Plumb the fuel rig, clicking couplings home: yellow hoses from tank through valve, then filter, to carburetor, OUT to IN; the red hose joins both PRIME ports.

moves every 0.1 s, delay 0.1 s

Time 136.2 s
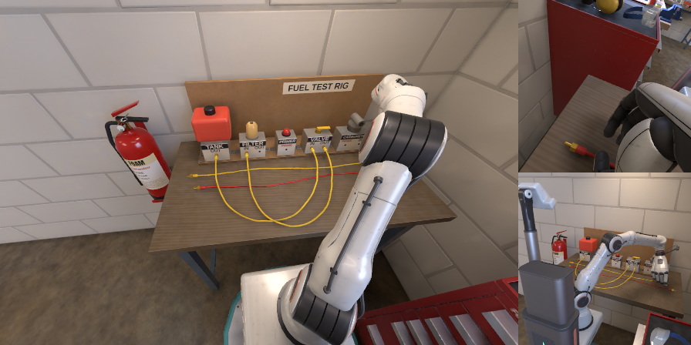C547 R633624377529595513512509401012t524543654i525591657m509562605r486557594l470555585e557548311

hold
R499498499
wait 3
R505504500
R510510502
R514515503
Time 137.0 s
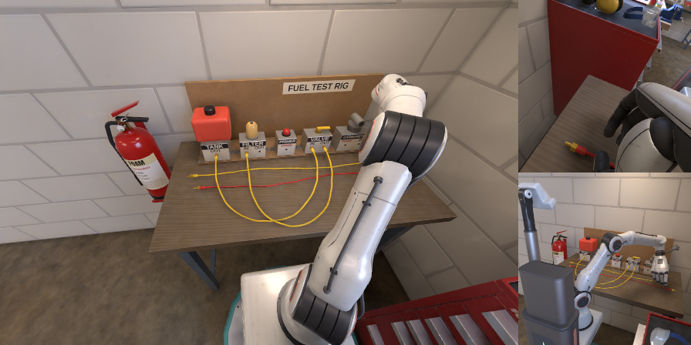C547 R634624378529595513513509401012t524543654i525591657m509562605r486557594l470555585e557548312

R514517502500501500500
R512519502
R509520502
R505515500
R502508499
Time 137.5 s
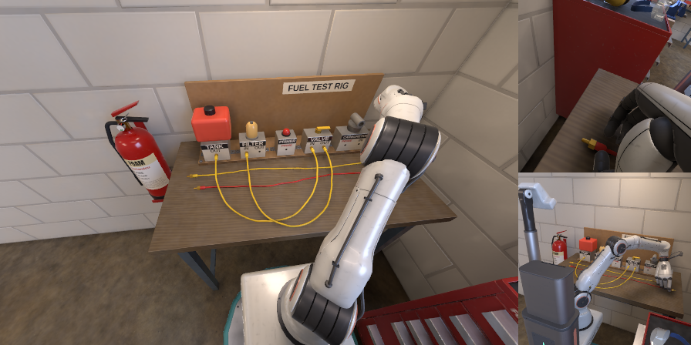C547 R640634379529595512511509401012t524543654i525591657m509562605r486557594l470555585e562554316

hold
hold
Rt500504500i500496500
hold
Rt500504500i500496500
Rt500503500i500496501
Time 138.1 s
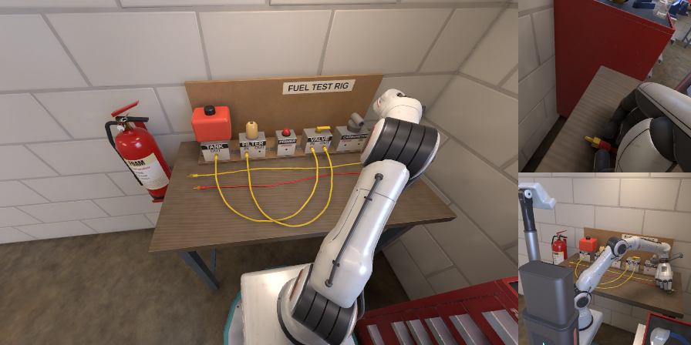C547 R641636379529595512512509401008t524546654i525588656m509562605r486557594l470555585e562554317

Ri500496501
Rt500502500i500496500
Rt500503500i500495500
Rt500503500
Rt500504500i500496500
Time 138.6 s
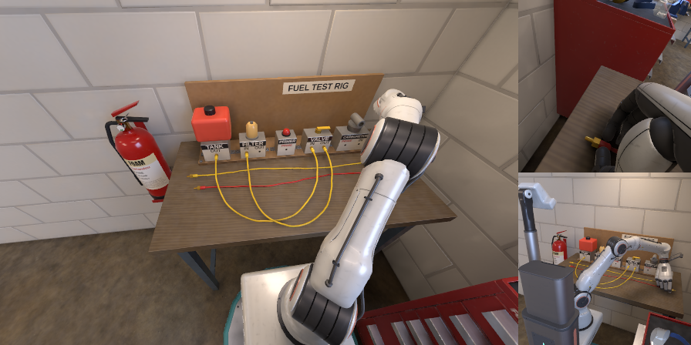C547 R641636379529595512512509401002t524549654i525583656m509562605r486557594l470555585e562554317

Rt500499500i500499500
Rt502509495i502491495m500500498r500500498l500500498
Rt503520489i504481489m500500495r500500496l501500496
Rt504527484i505475483r500500496
Rt503523487i504479487m500500495r500500496l501501496
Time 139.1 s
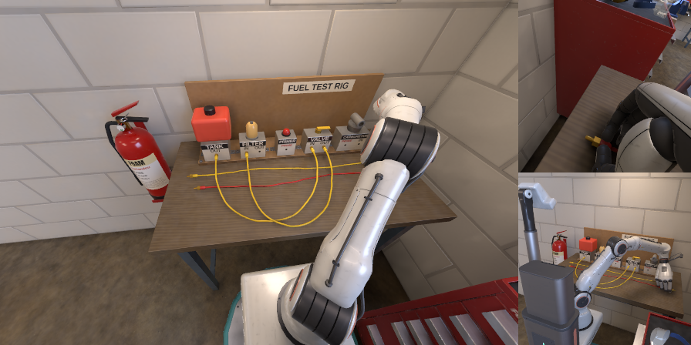C547 R641637379529595512512509401000t525552654i526579655m509561604r486557593l470555583e562554317

R500498499t503519491i504482490m500500496r500500496l501501496
R499493499501498498500t502515494i502485493m500500496r500500496
R498485499501496495500t502511495i502489494m500500496r500501496l500501497
R496476498502491492500t502513494i502487493m500500496r499501496l500501497
R495470497504485491500m500500496r499501496l500501497
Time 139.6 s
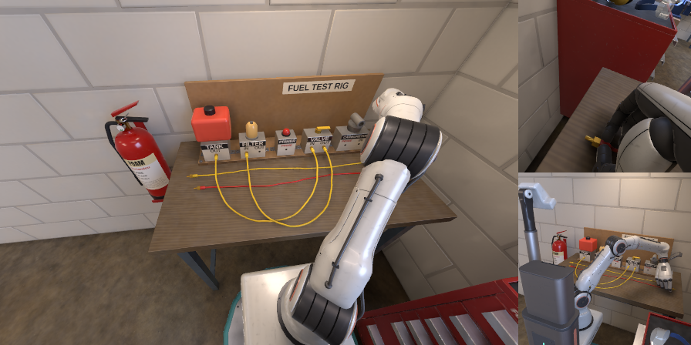C547 R641635379531594513514510401000t524553654i526578656m509562596r487557586l470556577e560552315

R492465497505481492500m500500496r499501496l500501497
R490463497504479495500t502516492i503485491m500501497
R487464498503478497500t503519490i504482489m500502498r500502498l500501498
R483465499503477498500t504522488i505480487m500502498r500502499l500501499
R477469499503477500500t504524486i505477485m500501499r500502499
